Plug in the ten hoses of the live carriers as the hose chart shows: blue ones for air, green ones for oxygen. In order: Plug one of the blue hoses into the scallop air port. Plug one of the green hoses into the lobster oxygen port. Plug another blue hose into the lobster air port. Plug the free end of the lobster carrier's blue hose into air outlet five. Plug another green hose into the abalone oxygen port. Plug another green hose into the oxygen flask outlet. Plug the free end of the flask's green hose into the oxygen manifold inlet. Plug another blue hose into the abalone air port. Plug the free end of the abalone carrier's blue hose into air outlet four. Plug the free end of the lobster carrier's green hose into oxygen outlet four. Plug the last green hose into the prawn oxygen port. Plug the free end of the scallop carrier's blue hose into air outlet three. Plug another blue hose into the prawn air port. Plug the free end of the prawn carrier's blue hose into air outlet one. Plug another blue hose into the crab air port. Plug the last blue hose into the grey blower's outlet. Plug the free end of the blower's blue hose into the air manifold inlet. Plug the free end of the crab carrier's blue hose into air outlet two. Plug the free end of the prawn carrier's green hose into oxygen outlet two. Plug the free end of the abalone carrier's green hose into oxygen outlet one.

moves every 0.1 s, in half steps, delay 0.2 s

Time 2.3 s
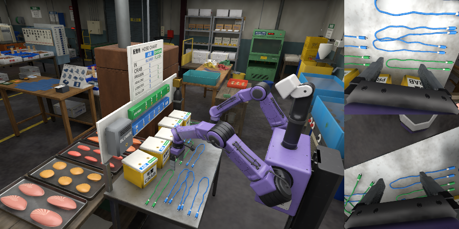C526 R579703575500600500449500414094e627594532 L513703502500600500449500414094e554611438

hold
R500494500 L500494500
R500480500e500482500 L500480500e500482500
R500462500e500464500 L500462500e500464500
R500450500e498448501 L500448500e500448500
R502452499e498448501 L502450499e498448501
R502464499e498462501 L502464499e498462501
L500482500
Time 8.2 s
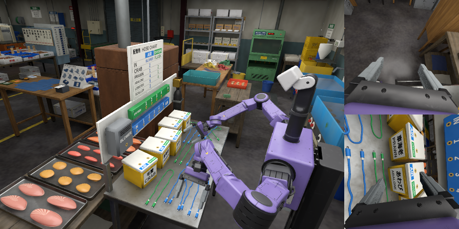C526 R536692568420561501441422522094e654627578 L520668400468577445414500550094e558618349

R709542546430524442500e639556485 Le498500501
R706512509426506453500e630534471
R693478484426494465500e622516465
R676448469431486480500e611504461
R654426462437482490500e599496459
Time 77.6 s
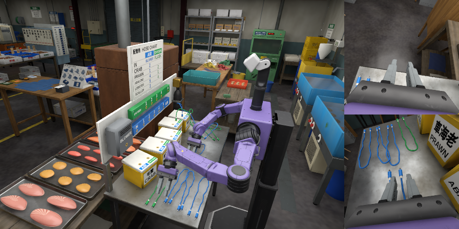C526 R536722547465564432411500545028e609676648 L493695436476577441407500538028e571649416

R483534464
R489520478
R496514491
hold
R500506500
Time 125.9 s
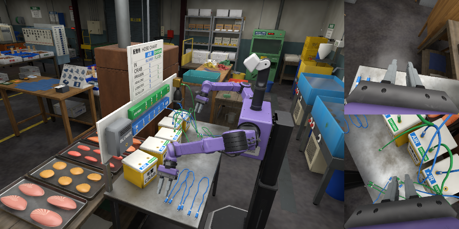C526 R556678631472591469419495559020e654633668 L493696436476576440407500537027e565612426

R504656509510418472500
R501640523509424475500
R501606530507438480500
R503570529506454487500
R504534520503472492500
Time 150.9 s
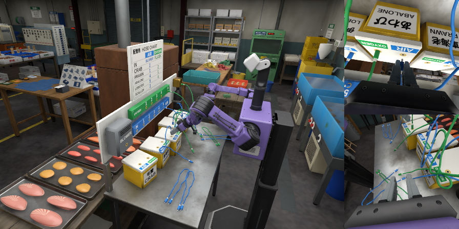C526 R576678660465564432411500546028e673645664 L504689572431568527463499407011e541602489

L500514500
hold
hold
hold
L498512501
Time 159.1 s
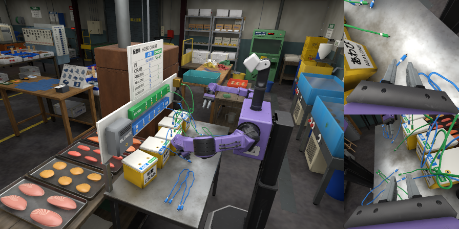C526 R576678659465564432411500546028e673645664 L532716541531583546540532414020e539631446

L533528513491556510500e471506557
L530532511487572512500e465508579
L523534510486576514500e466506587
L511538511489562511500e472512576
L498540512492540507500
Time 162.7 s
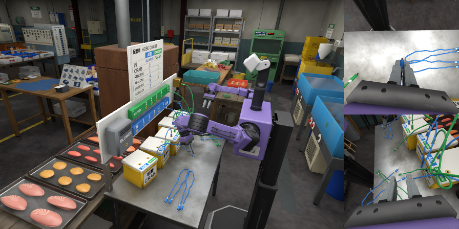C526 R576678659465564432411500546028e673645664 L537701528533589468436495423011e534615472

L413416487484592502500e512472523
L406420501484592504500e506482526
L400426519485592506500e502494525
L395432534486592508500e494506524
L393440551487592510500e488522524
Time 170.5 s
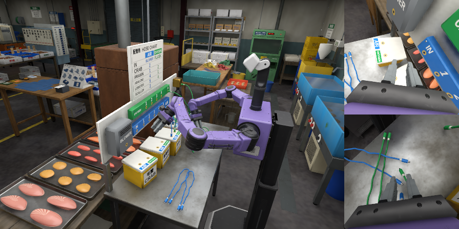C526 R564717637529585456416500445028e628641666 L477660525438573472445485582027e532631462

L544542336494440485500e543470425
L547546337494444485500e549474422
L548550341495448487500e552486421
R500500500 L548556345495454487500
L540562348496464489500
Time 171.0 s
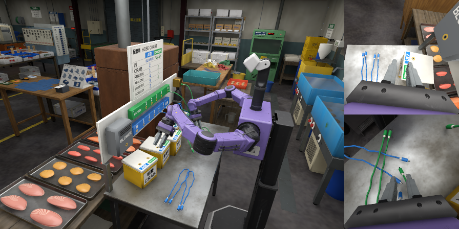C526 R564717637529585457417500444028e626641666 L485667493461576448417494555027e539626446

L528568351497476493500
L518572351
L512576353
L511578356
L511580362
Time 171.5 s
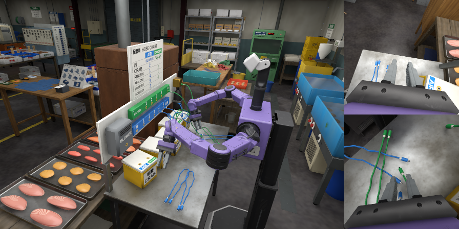C526 R564717638529585457417500444028e626641666 L491680463476577441407500538027e551632429

L510572380
L508558408
L506538439
hold
L502508488
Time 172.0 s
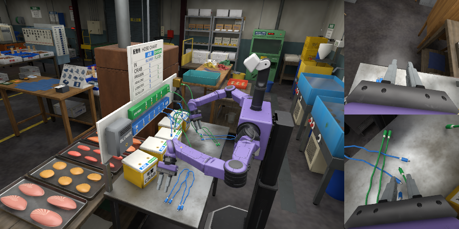C526 R564717637529585457417500444028e626641666 L493694439476577441407500537027e568643417

hold
hold
hold
R510504487503500501500
R519512473505498502500
R530526458513496510500
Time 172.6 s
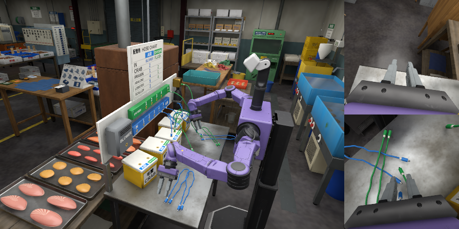C526 R564717637529585457417500444028e626641666 L493696436476577440407500537027e570645416

R536538451521492515500
R528548463521492515500
R515552479516494513500
R501548497
R494540507503498503500 L498500501
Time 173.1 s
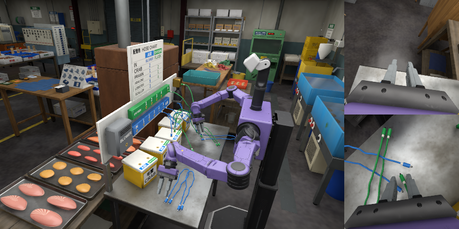C526 R569722631525591466419500441028e631642667 L493696436476577440407500537027e570645416

R493526509
hold
hold
hold
R500500500501500502472
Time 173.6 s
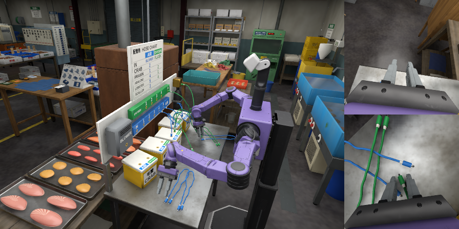C526 R569730631523592470420500440028e630644667 L493696437476577440407500537027e570645416

hold
hold
hold
hold
hold
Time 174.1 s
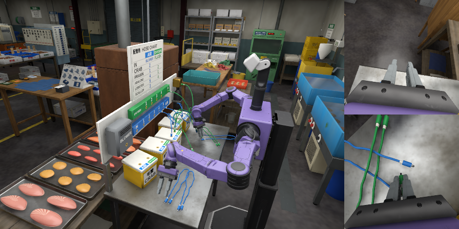C526 R569730631522593470420500440012e630644667 L493696436476577440407500537027e570645416

hold
hold
hold
R500482500
R502458499
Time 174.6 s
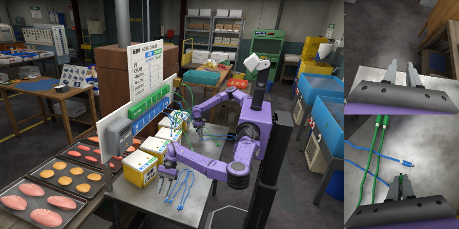C526 R569730631522593470420500440012e630644667 L493696436476577440407500537027e570645416

R506418493
R514384486
R520360475497506499500
R526348464497514499500
R529346449494526502500
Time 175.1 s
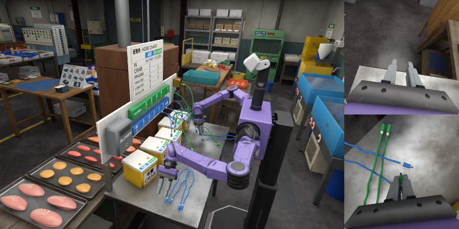C526 R569720630522593470420499440012e634640667 L493696437476577440407500537027e570645416

R527348438493536503500
R523350428490548506500
R515352425486558508500
R503352421484568509500
R492354421483576511500
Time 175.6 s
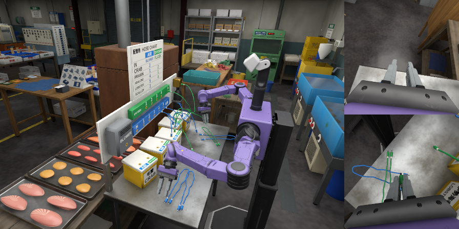C526 R574690621514592464411496455012e645634668 L493696436476577440407500537027e570645416

R477360425481584512500
R462370431482588514500
R446382442479590513500
R436394453480590515500
R422408467480590515500e471474497
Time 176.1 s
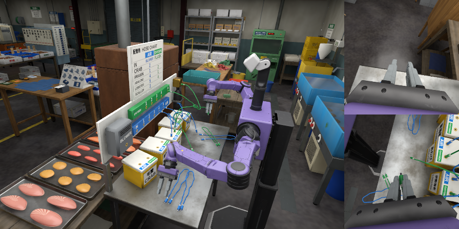C526 R572662606485588456401486506012e653631668 L493696436476577440407500537027e570645416

R411420477481590516500e461468494
R401432490481590516500
R392442498481590516500
R382452511481590516500
R373462521481590516500
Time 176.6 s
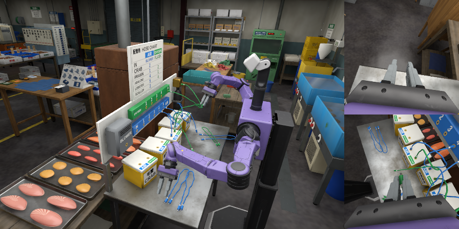C526 R557645600452581465424483563012e647625667 L493696436476577440407500537027e570645416

R364474533481592516500
R357484542483592516500
R352492551483590516500
R349500558484588515500
R353506563486580514500
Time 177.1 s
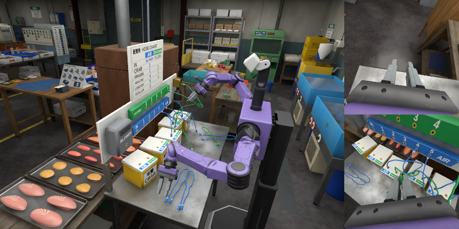C526 R532638604431572492476488596012e632615662 L493696436476577440407500537027e570645416

R364510563488572513500
R391508555492554512500
R421506540493538509500
R456502524
hold
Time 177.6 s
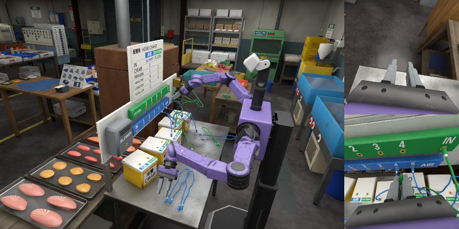C526 R504639616430567522528498596012e612609650 L493696436476577440407500537027e570645416

R495500504501504502500
hold
hold
hold
hold
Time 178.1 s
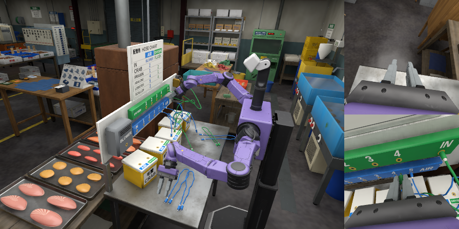C526 R499639619430566528537500593012e608609648 L493696436476577440407500537027e570645416

hold
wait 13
R485498506501500502500
R468498513501500504500
R451500518502502506500e472518490
R444500520501502508500e469520487
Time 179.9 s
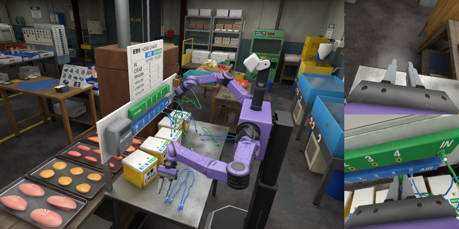C526 R499639619430566528537500593012e608609648 L493696436476577440407500537027e570645416

R449500518
R461500516
R474500510
R483500507
R489500504
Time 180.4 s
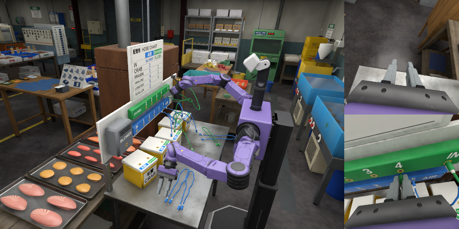C526 R489639622428563529538500593012e603612645 L493696436476577440407500537027e570645416

hold
hold
hold
hold
hold
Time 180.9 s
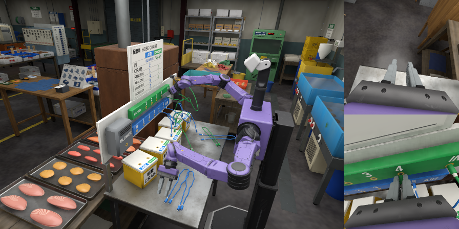C526 R488639623428563529538501593012e602613644 L493696436476577440407500537027e570645416

R489502504
R483502507
R478502509
R475504512
hold
R478504509 L494504500
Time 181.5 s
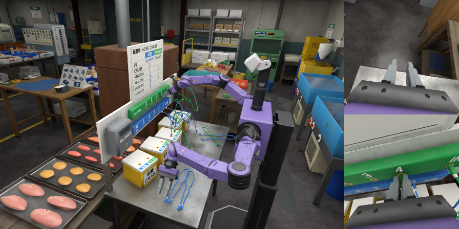C526 R487639623428563529538501592012e601613644 L494696436476577440407500537027e570645416

R493502503
R502500499
R504498499
hold
R504498499
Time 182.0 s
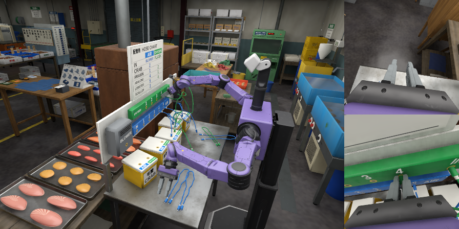C526 R486639624428563529538501593012e600613643 L493696436476577440407500537027e570645416

hold
hold
hold
hold
hold
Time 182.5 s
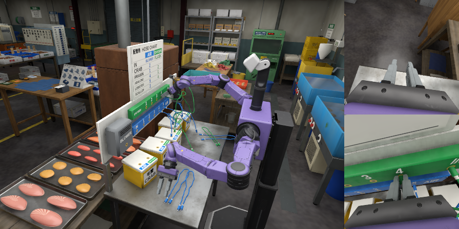C526 R486639624428563529538500593012e601613644 L493696436476577440407500537027e570645416

hold
hold
hold
hold
hold
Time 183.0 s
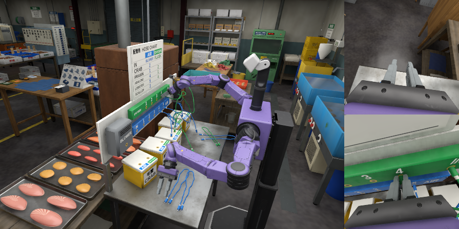C526 R486639624428563529538501593012e601613644 L493696436476577440407500537027e570645416

hold
R504498499500500500516
hold
hold
R501500502
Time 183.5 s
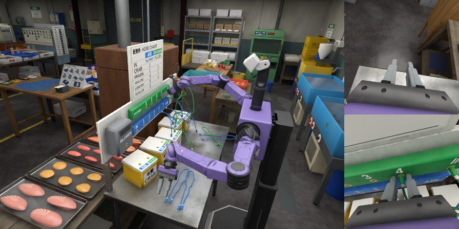C526 R486639623428563529538501593028e601613644 L493696436476577440407500537027e570645416

R503500501
R514488497
R532474489
R565458480
R597454474500496500496
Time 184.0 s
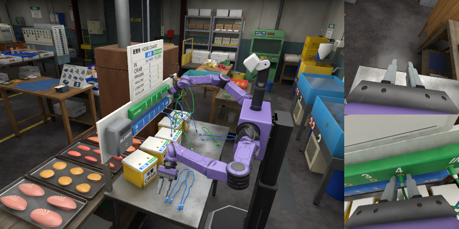C526 R487638623428563529538500593028e602612644 L493696436476577440407500537027e570645416

R628472475499474496500
R646502478495450493497 L501498502
R653542484492426490500
R653572488489414489500
R647596491488408487500
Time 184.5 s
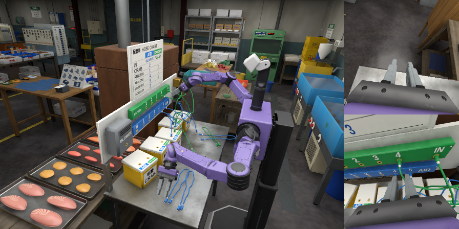C526 R508633618425564518524501597021e616610653 L493696436476577440407500537027e570645416

R641608491489406489500
R634618491489406489500
R628624492489408489500
R625630495489410489500
R621634497489410489500
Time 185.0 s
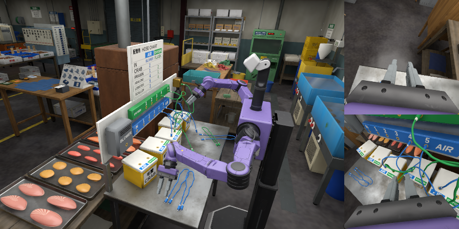C526 R536652617435569469464508593021e645629667 L493696436476577440407500537027e570645416

R618638498489412489500 L500500500
R615640497489412489500
R613644496489414489500
R612646494489416489500
R609648493489416489500
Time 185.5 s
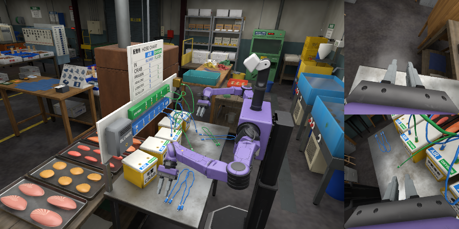C526 R560679616469569435419516556021e659640668 L493696436476577440407500537027e570645416

R607648492489418489500
R600642486491420488500
R589632481492426490500
R570602476494438491500e431526500
R549572478496454495500e445524498
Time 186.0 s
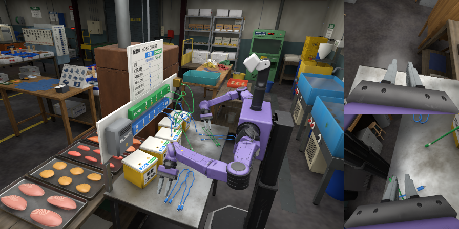C526 R581708614514565425403525503021e653644668 L493696436476577440407500537027e570645416

R528540484e467514498
R513518490499488498500e482506499
hold
hold
hold
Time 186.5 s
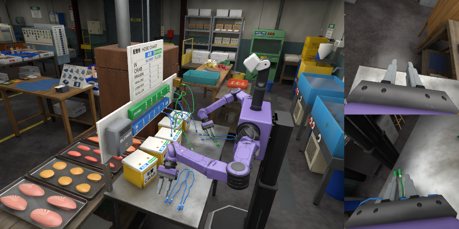C526 R589719611534562429406527478021e642647668 L493696436476577440407500537027e570645416

hold
R504500488
R508500471501500497500
R516506448503500490500
R524514436505498485500
R528528446503498486500
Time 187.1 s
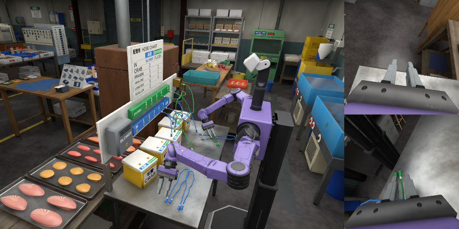C526 R589719608535562430407528478021e642647668 L493696436476577440407500537027e570645416

R525536466503498490500
R520538485
R514534498
R509526501
R505516502
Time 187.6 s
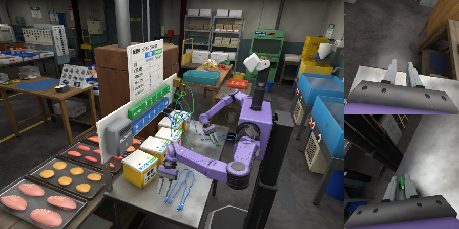C526 R594725600540560431409536478021e638649668 L493696436476577440407500537027e570645416

R502510499
hold
R497506499497500510500
R496506500496500521500
R496508500492500538500
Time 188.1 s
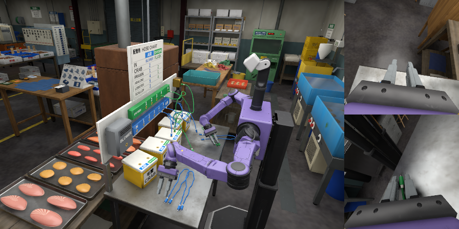C526 R595728600540560431409536478021e637650668 L493696436476577440407500537027e570645416

R496508500487500548500
R497508499487500548500
R498506501489500543500
R500504500494500528500
hold
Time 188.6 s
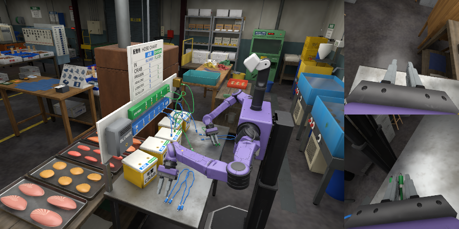C526 R594730600524564427403510476020e645650668 L493696436476577440407500537027e570645416

hold
R498500501500500500480
hold
hold
hold
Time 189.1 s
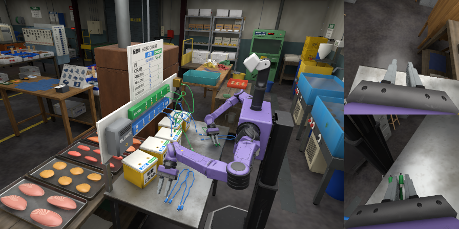C526 R594730600518565426403500476012e650650668 L493696436476577440407500537027e570645416

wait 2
R500484500
R499460496
R490420485
R478388468501498502500
R467364451501498504500
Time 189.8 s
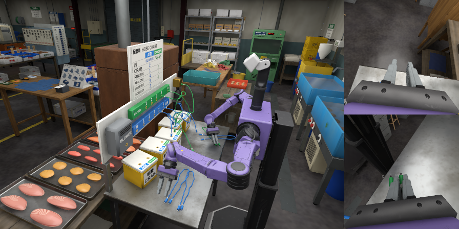C526 R594728600518565426403500476012e651650668 L493696436476577440407500537027e570645416

R460352438502496506500
R458348428505494507500
R459348426505494507500
R461348423506494509500
R462348421506494509500e424458494
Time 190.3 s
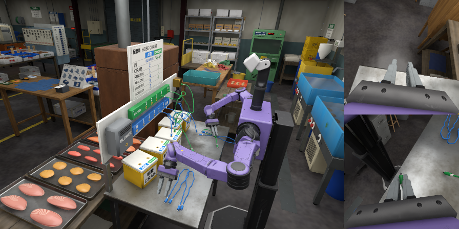C526 R587703591518567428403498475012e650644669 L493696436476577440407500537027e570645416

R465348417506494509500
R466348416506492509500
R468348416506492509500
R470348415504492509500
R472348414504494509500
